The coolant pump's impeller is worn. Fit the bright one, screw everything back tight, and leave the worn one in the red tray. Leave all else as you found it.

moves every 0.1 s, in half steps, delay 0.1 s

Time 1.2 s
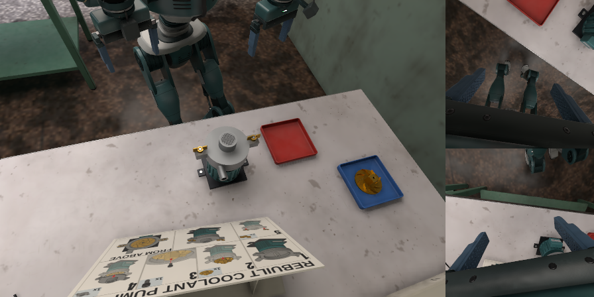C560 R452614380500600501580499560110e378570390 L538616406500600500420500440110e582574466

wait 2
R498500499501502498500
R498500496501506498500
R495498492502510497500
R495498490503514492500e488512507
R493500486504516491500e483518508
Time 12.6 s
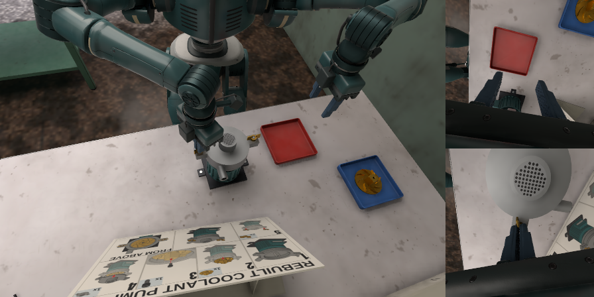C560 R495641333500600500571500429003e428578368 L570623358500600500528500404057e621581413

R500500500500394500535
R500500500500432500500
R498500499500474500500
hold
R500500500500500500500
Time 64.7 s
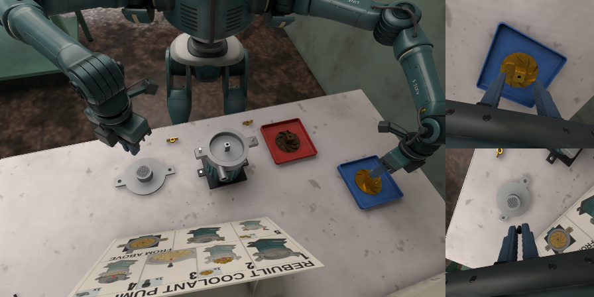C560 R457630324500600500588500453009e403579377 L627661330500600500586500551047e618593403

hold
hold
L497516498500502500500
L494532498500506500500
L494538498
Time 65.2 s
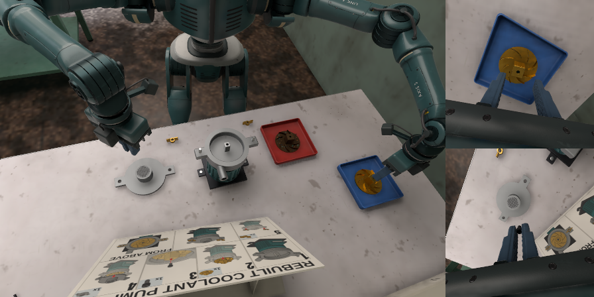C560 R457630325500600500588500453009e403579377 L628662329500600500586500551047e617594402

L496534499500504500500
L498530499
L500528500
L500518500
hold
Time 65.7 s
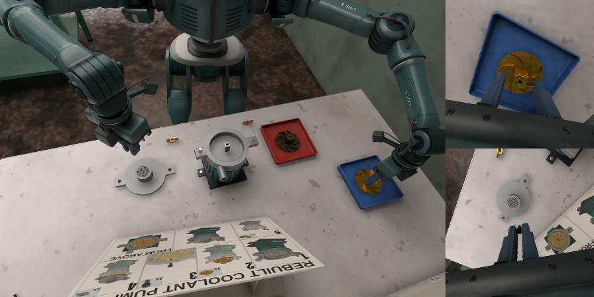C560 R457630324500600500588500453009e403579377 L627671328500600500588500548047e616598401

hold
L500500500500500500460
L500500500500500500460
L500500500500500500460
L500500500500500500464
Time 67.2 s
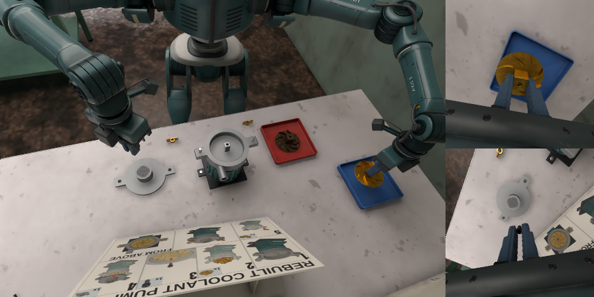C560 R457630324500600500588500453009e403579377 L617657329500600500588500547023e618591404

L392458508502506501500e487470491
L392458508500506500500e483468489
L394458509499506502500
L394458509501506503500
L394458509502506501500
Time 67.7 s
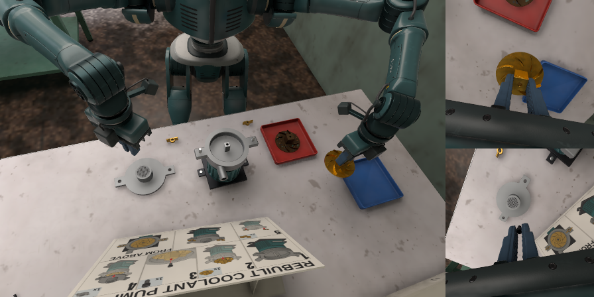C560 R457630324500600500588500453009e403579377 L589646332500600500591500542023e615583402

L394458509500506500500
L392458508500506500500
L392462508500506500500e454470468
L391468510e448470466
L389474509499504502500e445474467
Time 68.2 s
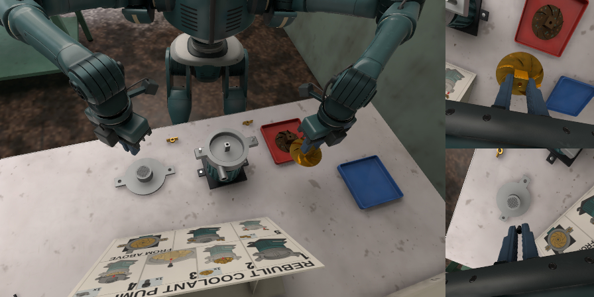C560 R457630324500600500588500453009e403579377 L561636334500600500593499537023e605576395

L389482509499506502500e439478465
L388490510500506500500
L386494509500506500500
L388498510500506500500
L394500509499506502500
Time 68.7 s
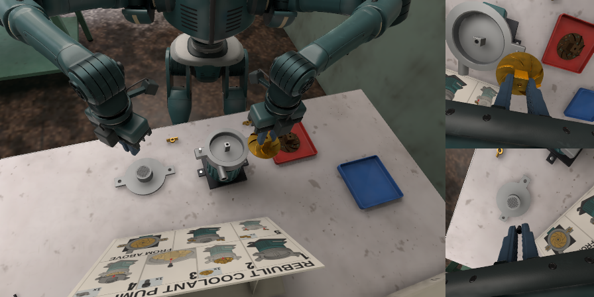C560 R457630324500600500588500453009e403579377 L532632337501600500595499533023e589571385

L411498509499504502500
L433498507500504500500
L465498503
hold
hold
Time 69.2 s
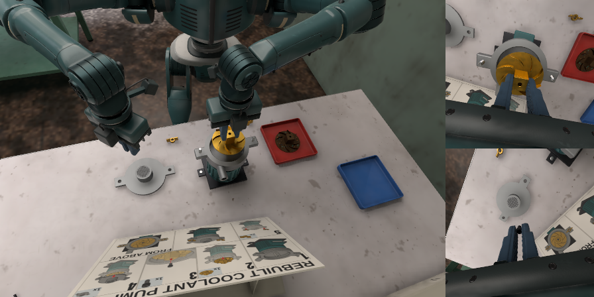C560 R457630324500600500588500453009e403579377 L511632339501600500596499529023e574570379

hold
L500516500
L500532500500502500500
L500540500
L500536500
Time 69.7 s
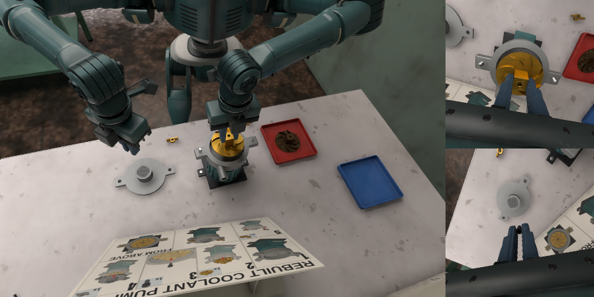C560 R457630324500600500588500453009e403579377 L511636339501600500596499529023e574572379

L500536500
L500532500
L500520500
hold
hold
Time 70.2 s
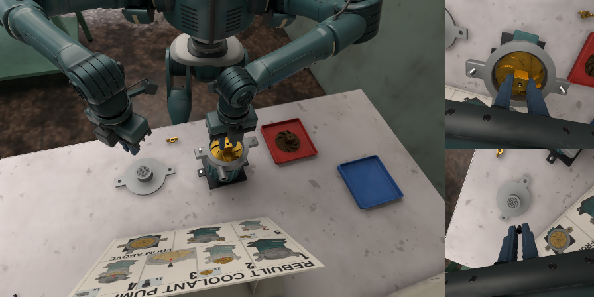C560 R457630325500600500588500453009e403579377 L511644338500600500596500528023e574576377

hold
L499506502500500500520
hold
hold
hold
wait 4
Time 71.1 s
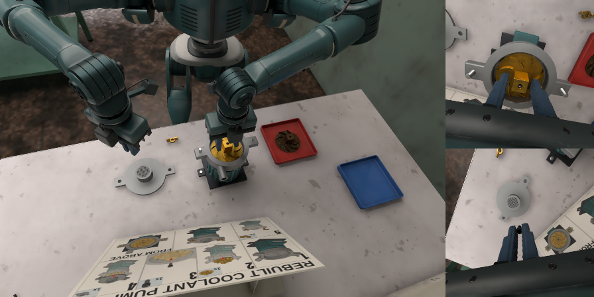C560 R457630324500600500588500453009e403579377 L511644339500600500596500528042e574576377

L501484498500510500500
L503458499500526500500e500478507
R514502504 L520444506500544500482
R538504511 L553448518500558500500
R568504516 L584462529500566500500
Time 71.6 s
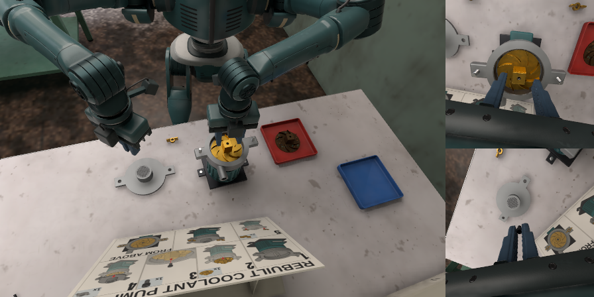C560 R458630325500600500588500453009e403579376 L513637339501600500599500511040e576572379

R592504520 L600476534500570500500
R602506523e563488477 L603486536502572501500
R603508525 L603490536503570499500
R603506525 L603490536501570498500
R605506526 L603488536501570498500
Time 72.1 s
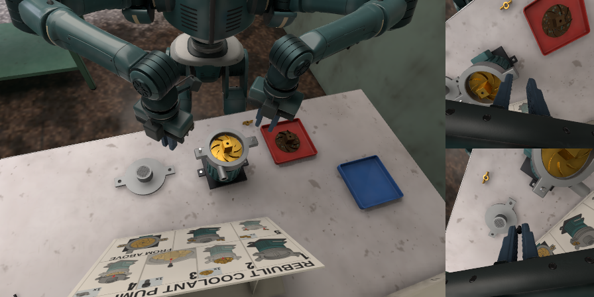C560 R480632330500600500588500453009e417577371 L537631347500600499587500451025e599574391

R604508527 L603488536503570499500
R602508526 L603488536502570501500e567522573
R591506521 L591490533502564501500
R573504517 L573492527501550498500
R547504512 L547496516501532498500
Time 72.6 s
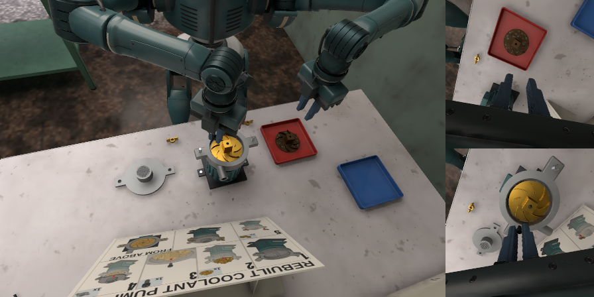C560 R507634337500600501588501453009e438577367 L564628357499600500543500409025e618580409

R520502506 L520498506501516498500
L504500501
hold
hold
R500514500 L500500500
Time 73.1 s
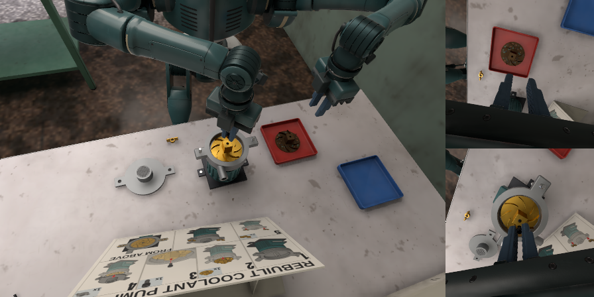C560 R512634339500600500588500452009e443578367 L570627359500600500528500404025e621582413

R500528500
R498532499
R498526499
R500520500
R502518501e500502500
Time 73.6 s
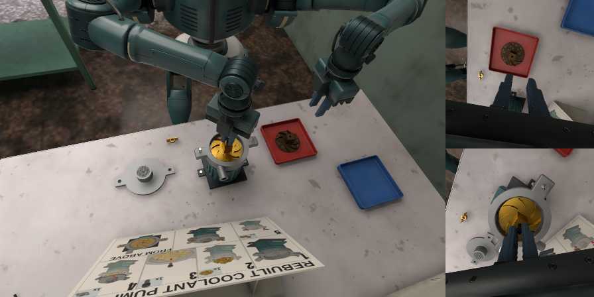C560 R512640338500600501588500453009e442580366 L570627359500600500528500404025e621582413

R500512500
hold
hold
R500500500500544500500
R502500501500590500500
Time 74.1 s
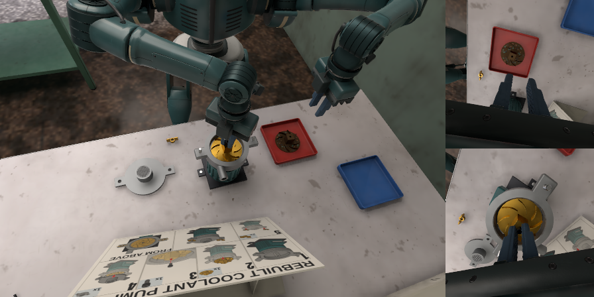C560 R512642339500600500588500453009e443581366 L570627359500600500528500404025e621582413

R502500501498610499500
R503500499498610499500e506480506
R503500499500610500500
R503500499500612500500
R504500498498612499500
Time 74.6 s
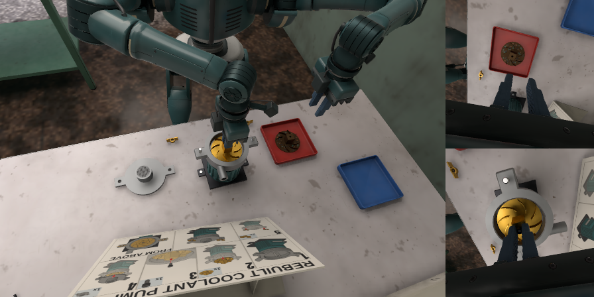C560 R512642339500600500517500401009e443577367 L570627359500600500528500404025e621582413

R504500498498604499511
R502500497498566499500
R502500497498526499500
hold
R501500498500500500500
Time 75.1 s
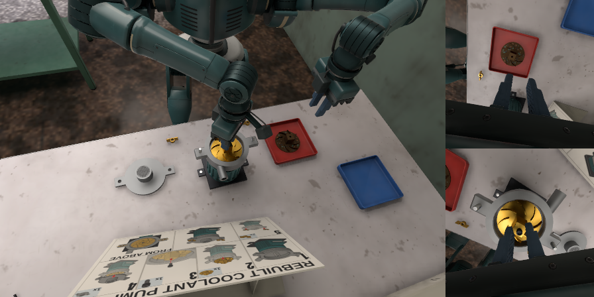C560 R513642339500600500450500414020e444574368 L570627359500600500528500404025e621582413

R512498493
R523498491
R523498501e524496504
R513500513
R484500525
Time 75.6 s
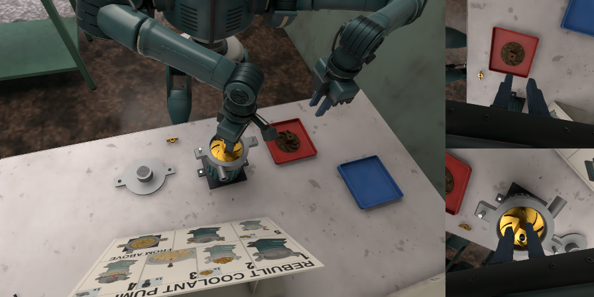C560 R516642338500600500449500414020e448574368 L570627359500600500528500404025e621582413

R458500525
R446500513
R466498490
R507500467
R538502467
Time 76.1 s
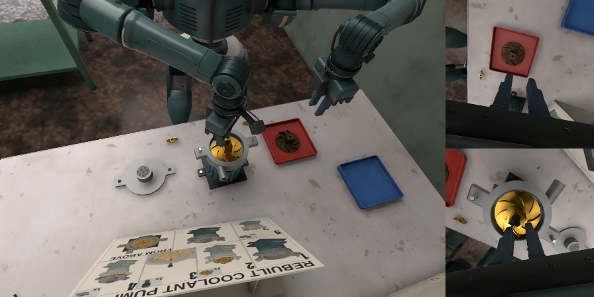C560 R509642340501600499450500414020e441572369 L570627359500600500528500404025e621582413

R542500487
R526500515
R494500534
R465498532
R456500512
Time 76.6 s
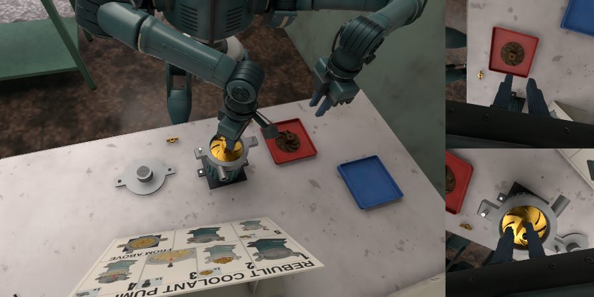C560 R515642339500600499450500414021e447574368 L570627359500600500528500404025e621582413

R471498486
R506500466
R536502466
R542502487
R528500516
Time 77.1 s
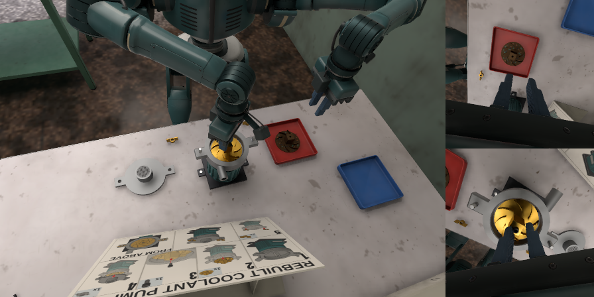C560 R513642337500600501450501413021e446575368 L570627359500600500528500404025e621582413

R494500534
R465498532
R455500514
R471498486e483498501
R506500466
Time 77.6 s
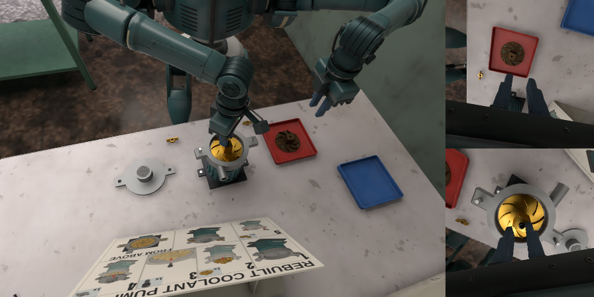C560 R510642341500600499450500414020e442573368 L570627359500600500528500404025e621582413

R536500466
R542500487
R529500514
R494500534
R462500533
